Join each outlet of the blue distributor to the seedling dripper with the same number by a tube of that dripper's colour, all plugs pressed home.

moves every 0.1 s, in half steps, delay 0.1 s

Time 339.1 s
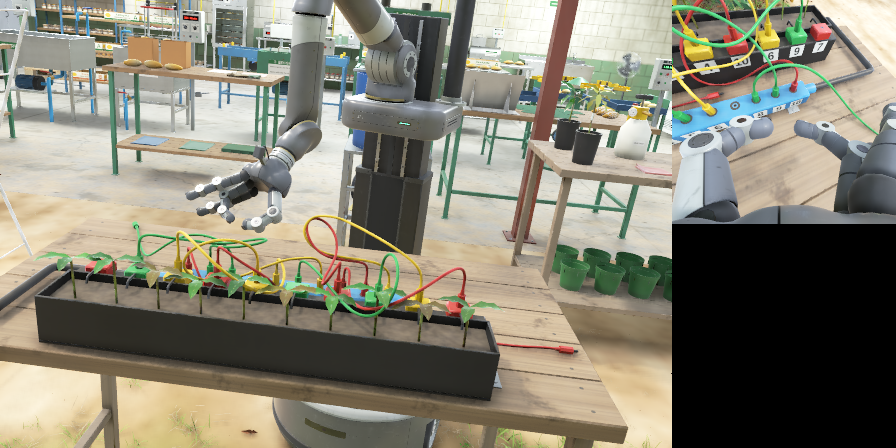C520 R453616547458568440414491549025t500475658i530624657m500523660r470623658e496471604

R456494533536502490500
R454494533537502488500
R452494534537502488500
R449494538536502490500
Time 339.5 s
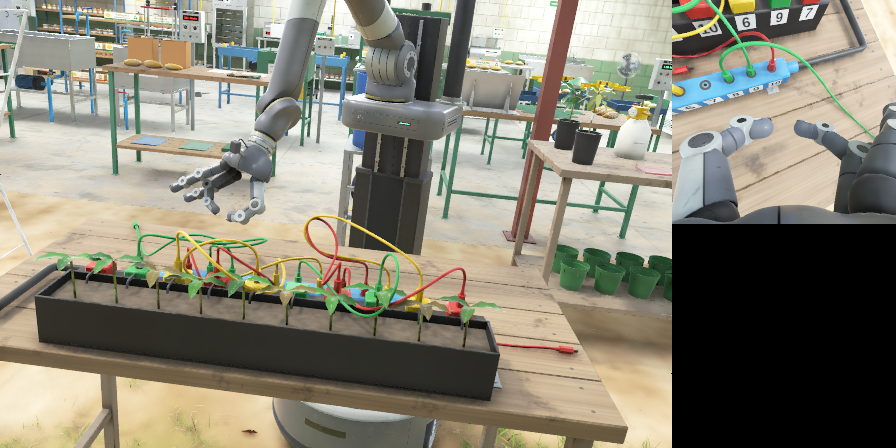C520 R443615554464584461413484547025t500475658i530624657m500523660r470623658e498465608

R447494540538502490500
R442494543538500490500
R440494544536498490500
R435492550536496490500e467522504
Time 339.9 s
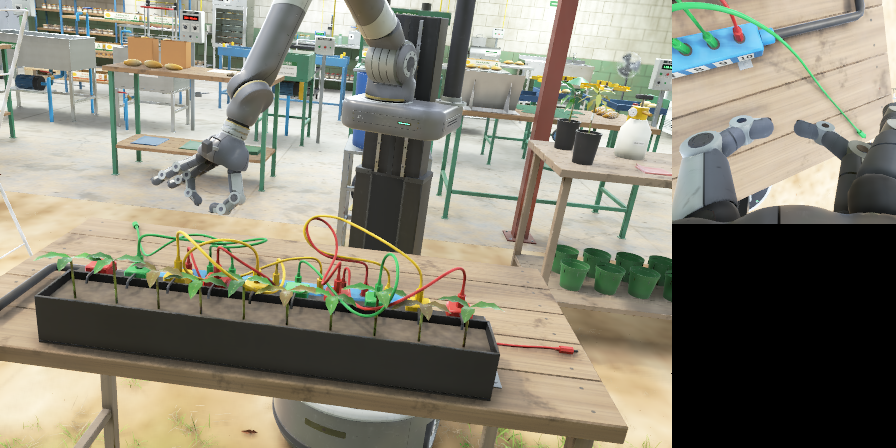C520 R431614564470594485412479542025t500475658i530624657m500523660r470623658e495467609

R430492551536492490500e461528505
R425492556534488492500
R421492560530484491500
R419492561526480492500
